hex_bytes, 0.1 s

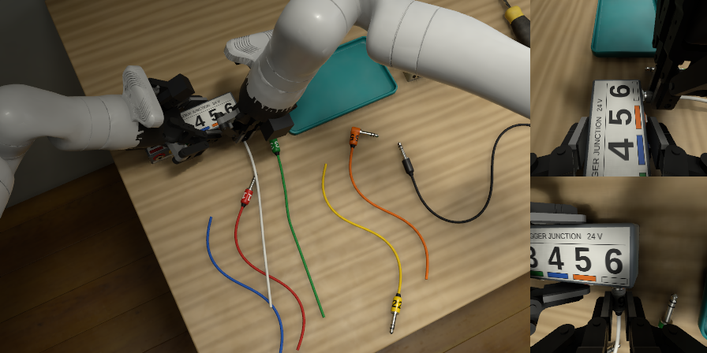R 2 844 361, -27 96 -4, 87 26 42, 11. L -64 849 379, 69 64 33, 43 0 -90, 53. Camera 885, 4 95 32, 100 -4 0

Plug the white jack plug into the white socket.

800801800800800800BCF7F57FF7FB80E80680A3AA
